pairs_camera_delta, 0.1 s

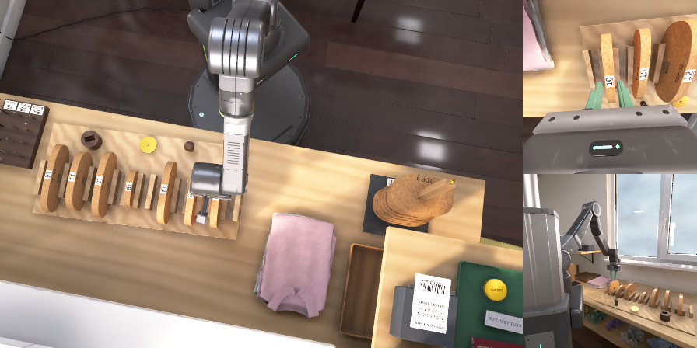R -132 58 1346, 0 21 98, -99 -13 2, 26. Base. Camera 1478, 1 -21 -98

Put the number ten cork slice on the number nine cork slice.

position x=+0 y=+1 z=+3 | base forward=+0 left=+0 turn_left=+0.0
